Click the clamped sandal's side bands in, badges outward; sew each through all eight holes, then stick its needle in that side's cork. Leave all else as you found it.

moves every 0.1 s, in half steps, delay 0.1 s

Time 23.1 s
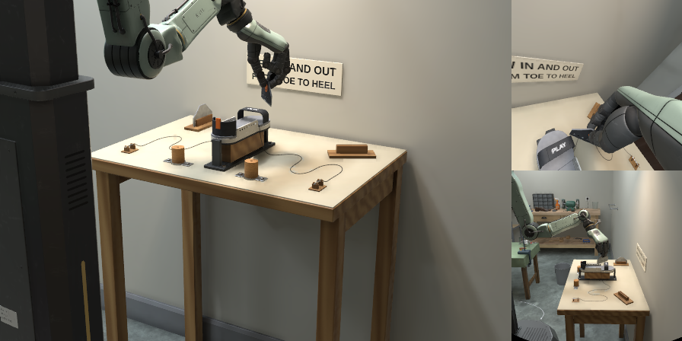C519 R510596702501599515599497511000t518546648i530561650m508564649r487551567e443563612

R443500500497534501500
R443498500499534502500
R441500499499536502500t504519494m499493497r499501500
R446508498499536502500
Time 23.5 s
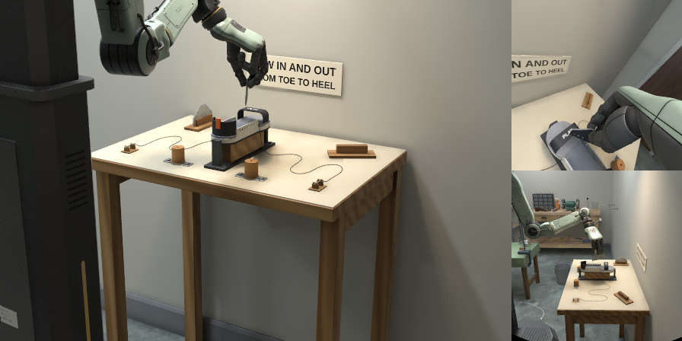C519 R498596702505599514599497485000t518546648i530561650m508564649r487551567e440563615

R455520496499534502500
R468532492498528504500
R483540489498524504500
R494530490499516502500
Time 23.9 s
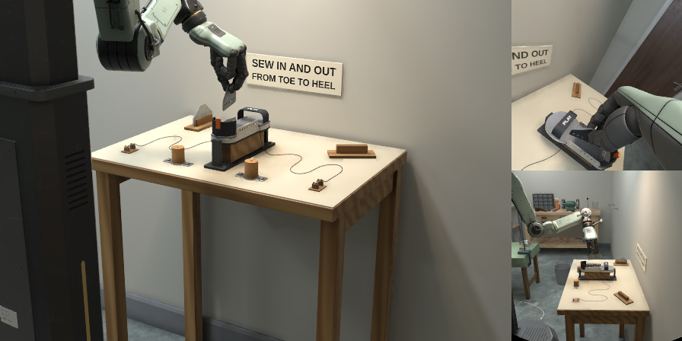C519 R486600700509599512590497457000t519546649i530561650m507564649r486552567e437561620

hold
hold
hold
hold
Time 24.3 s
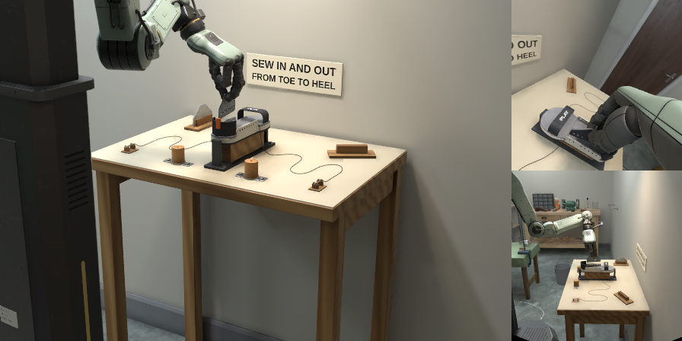C519 R486604699509599511587497451000t519546649i530561650m507564649r486552567e437561620

hold
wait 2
R496500498507502495500
R494500494513506489500
R491502491514508487500
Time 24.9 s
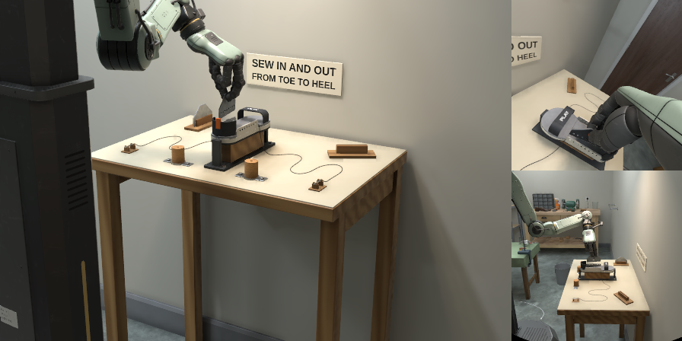C519 R486604699510599513587497450000t519546649i530561650m507564649r486552567e437562619

R493502492513508489500
R496500495510504494500
R498500499504502497500
hold
